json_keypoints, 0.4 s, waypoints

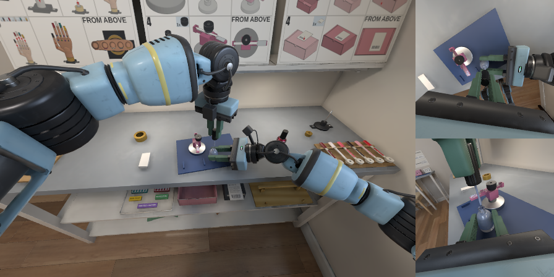R 573 -32 811, 27 92 -30, 96 -28 1, 32. L 574 -34 911, 0 0 -100, -54 -84 0, 16. Base. Head -1 43. Camera 227 -2 1210, 73 -2 -68, -3 -100 0
{"right": {"points": [541.2, -141.4, 847.0, 548.7, -24.3, 810.9, 598.3, -38.7, 811.2]}, "left": {"points": [573.9, -33.5, 1031.5, 563.8, -49.0, 911.5, 583.3, -18.3, 911.4]}, "base": [0.0, 0.0, 0.000], "head": [-0.026, 0.752]}

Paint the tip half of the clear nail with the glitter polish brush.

{"right": {"points": [540.5, -141.0, 842.7, 552.6, -25.8, 805.3, 591.5, -37.0, 805.2]}, "left": {"points": [574.4, -33.5, 1031.1, 566.5, -45.5, 911.2, 581.6, -21.7, 911.1]}, "base": [0.2, -0.1, 0.000], "head": [-0.027, 0.749]}
